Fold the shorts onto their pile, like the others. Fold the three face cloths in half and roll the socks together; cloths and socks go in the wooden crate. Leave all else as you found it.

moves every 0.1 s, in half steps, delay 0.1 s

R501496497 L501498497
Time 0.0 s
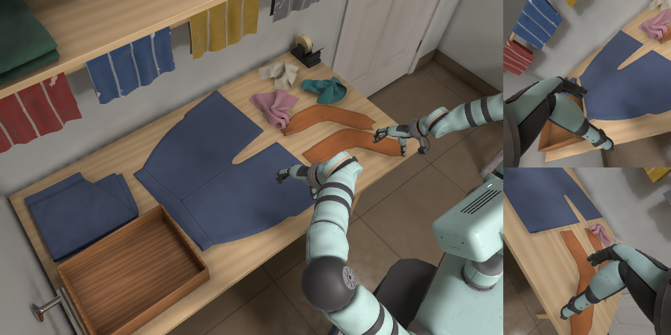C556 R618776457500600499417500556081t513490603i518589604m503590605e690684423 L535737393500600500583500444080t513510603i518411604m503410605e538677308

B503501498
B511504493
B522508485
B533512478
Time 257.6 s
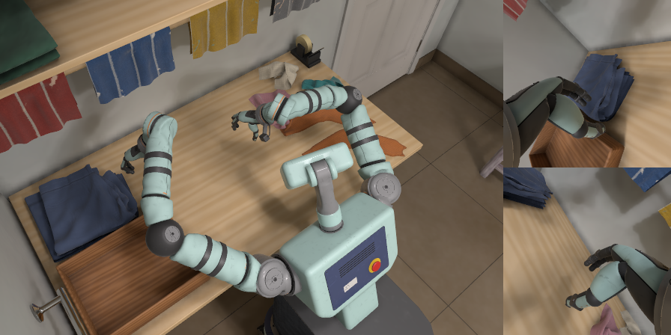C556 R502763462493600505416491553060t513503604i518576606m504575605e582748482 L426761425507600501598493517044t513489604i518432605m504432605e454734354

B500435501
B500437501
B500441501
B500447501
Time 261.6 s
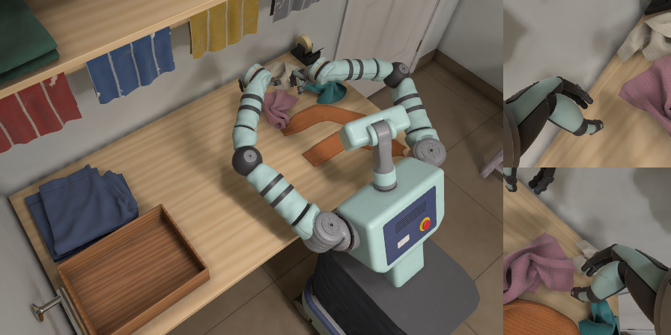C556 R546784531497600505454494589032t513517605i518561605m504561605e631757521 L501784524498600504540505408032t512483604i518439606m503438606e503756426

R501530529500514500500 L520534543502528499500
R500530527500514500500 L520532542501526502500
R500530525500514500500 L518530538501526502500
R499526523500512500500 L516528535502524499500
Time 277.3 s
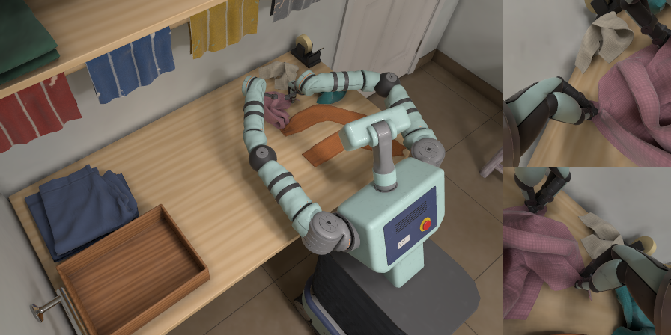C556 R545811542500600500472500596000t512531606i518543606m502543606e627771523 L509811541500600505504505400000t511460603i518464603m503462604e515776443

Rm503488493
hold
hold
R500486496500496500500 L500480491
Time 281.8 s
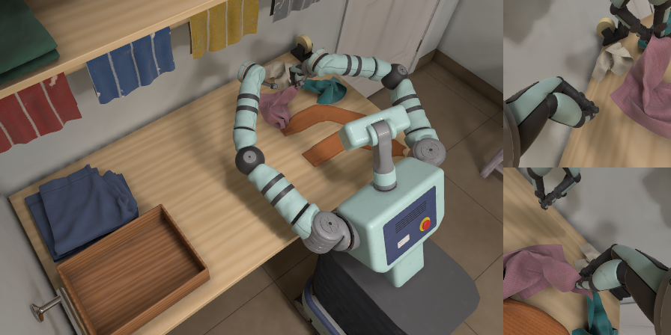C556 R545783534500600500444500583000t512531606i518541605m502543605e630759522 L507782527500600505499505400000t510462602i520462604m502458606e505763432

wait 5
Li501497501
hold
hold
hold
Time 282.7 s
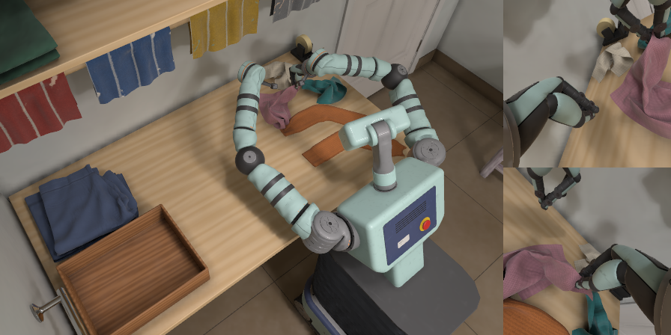C556 R545783534500600500444500583000t512531606i518541605m502543605e630759522 L507782527500600505499505400000t510462602i520461604m502458606e505763432

hold
L508504507500502500500
L515514519499504498500t499506501i501493502m500496501
L516520526497504499500t499516502i502485504m499486502
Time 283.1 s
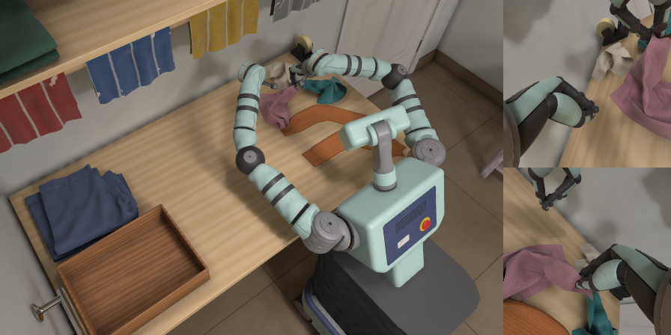C556 R545783534500600501444500583000t512531606i518541605m502543605e630759522 L508783528500600505498505400000t510462602i520461605m502458606e505763433

R502496499 L517524527t499523501i501477502m499482501
L519528528498504501500t500519501i500479501m500484500
L521532527498504501500t501511500i500486499m501489498
L519536524498504501500i498494498
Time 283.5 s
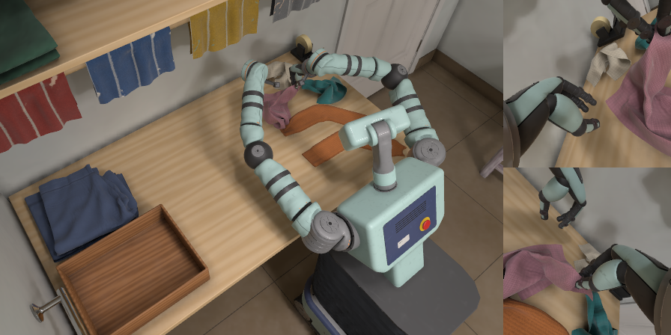C556 R545783534500600500444500583000t512531606i518541605m502543605e630759522 L511789535501600503495503400028t509482603i521441608m501441607e512766439

L516540521498504501500t502501500m501497499
L514540518500504500500i498500499m501499500
L514540513500504500500t501500501
L512538510t501500501
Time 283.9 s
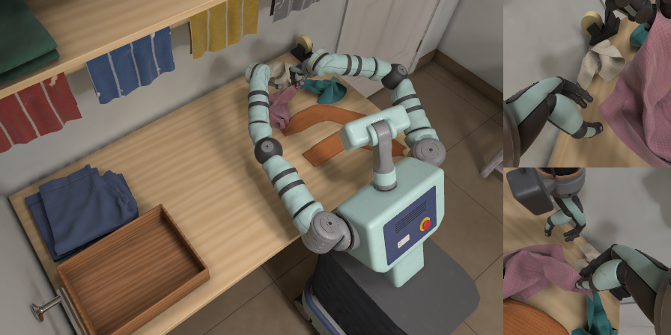C556 R545783534500600500444500583000t512531606i518541605m502543605e630759522 L515798541501600502492502400037t511486603i519436606m503436605e520769445

L510536506
L507534501
L505528497t501499500i499501500m500501500
L504514495
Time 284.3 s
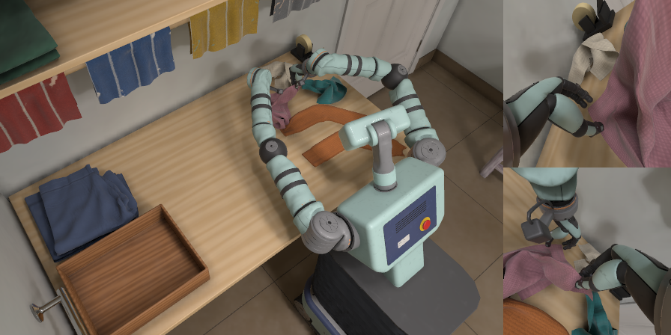C556 R545783534500600500444500583000t512531606i518541605m502543605e630759522 L516807544501600501491501400038t512486604i519436606m503436606e523774448

hold
hold
hold
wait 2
L501496488
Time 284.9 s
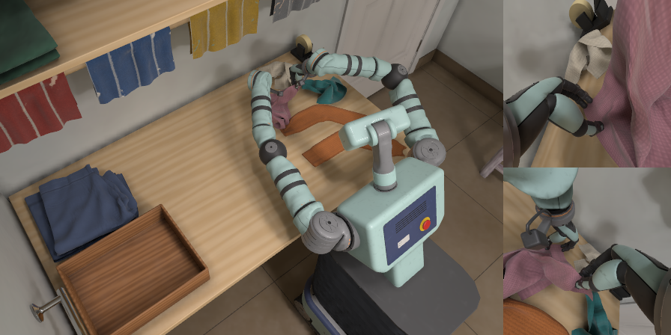C556 R545783534500600500444500583000t512531606i518541605m502543605e630759522 L517809544501600501491502400036t512485604i518437606m503437606e523775448

hold
hold
hold
L503498494
L503502494
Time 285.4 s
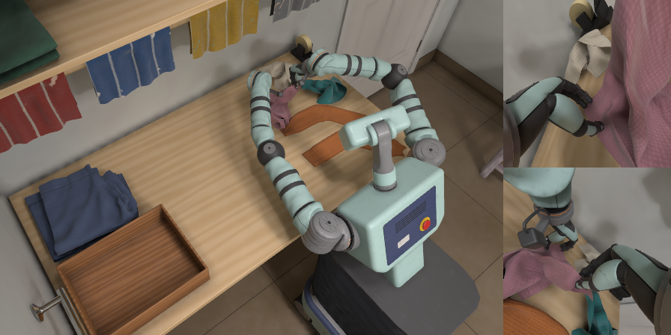C556 R545783534500600500444500583000t512531606i518541605m502543605e630759522 L517809543500600501491502400036t512485604i518437606m503437606e522775447

L503506492
hold
hold
L502498495
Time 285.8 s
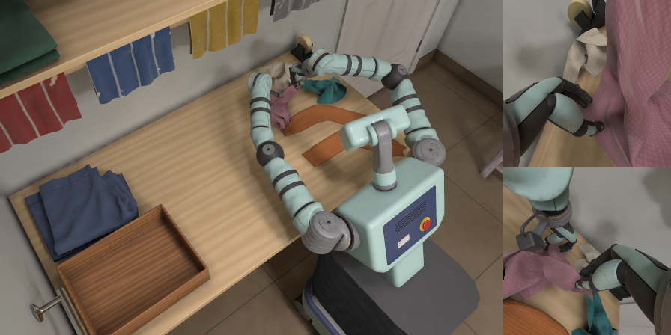C556 R545783534500600500444500583000t512531606i518541605m502543605e630759522 L517810543501600501491502400036t512485604i518437606m503437606e521776447

hold
L502498495
L502500495
hold
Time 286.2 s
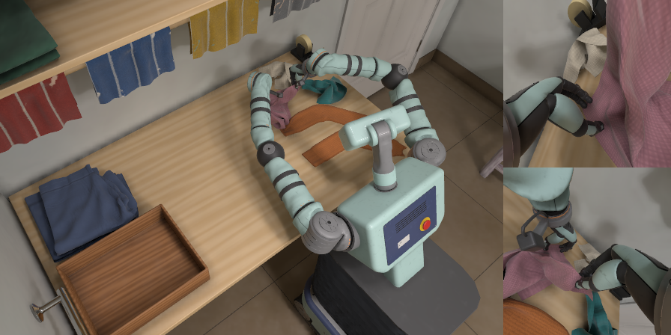C556 R545783534500600500444500583000t512531606i518541605m502543605e630759522 L517810543500600501491502400036t512485604i518437606m503437605e521776447

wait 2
L502500495t500495501i500506500m500505500
Lt500495500
L502502495i500506500m500506500
L502502495t500494500i500506500m500506500
Li500506500m500506500
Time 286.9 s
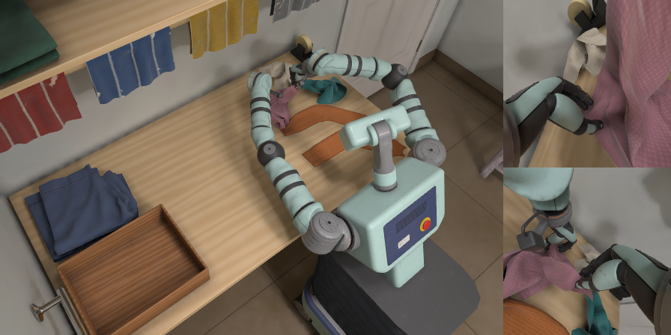C556 R545783534500600500444500583000t512531606i518541605m502543605e630759522 L517810543500600501491501400028t512483605i518442606m503442605e521776447

Lt500495500i500507500m500506500
Lt500494500i500507500m500506500
L503500496t500494500i500507500m500506500
Lt500494500i500507500m500506500
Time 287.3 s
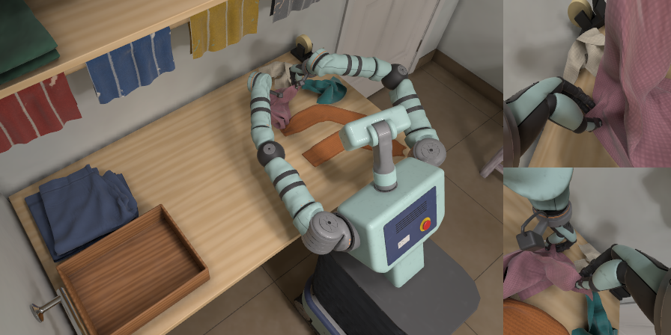C556 R545783534500600500444500583000t512531606i518541605m502543605e630759522 L517810543500600501491501400017t512479605i518449606m503449606e521776447

Lt500493500i500508499m500506500
Lt500493499i500508498m500506499
Lt501492500i500507498m500506500
Lt501492499m500506499
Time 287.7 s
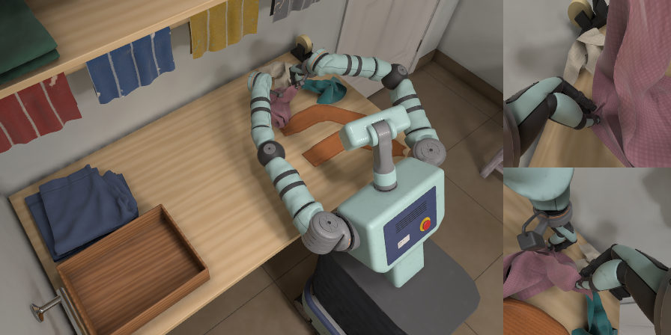C556 R545783534500600500444500583000t512531606i518541605m502543605e630759522 L517810543500600501491501400004t512473605i518457606m503456606e522776447

Lt501490498i499507498m500502499
L502502495t503476491i497515493m501507496
Lt505465482i496523487m501511493
Lt506463479i495524485m501512493
hold
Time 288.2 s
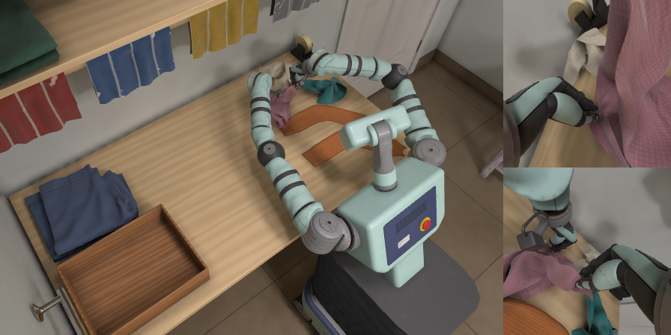C556 R545783534500600500444500583000t512531606i518541605m502543605e630759522 L517810543500600501491501400000t512469605i519459605m504460605e521776447

hold
Lt505465480
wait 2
R501494497 L501484488500498500500
R500490496500498500500 L498468483500496500500
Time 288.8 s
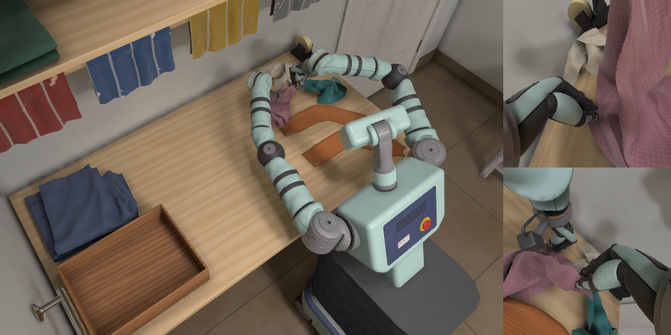C556 R545783534500600500444500583000t512531606i518541605m502543605e630759522 L517810543500600501491501400000t512468605i519459605m504460605e521776447

R499486494 L495456478500496500500
R501484493500498500500 L497452477500496500500
R501482493500496500500 L496452475500494500500
R501480493500494500500 L494450471500494500500
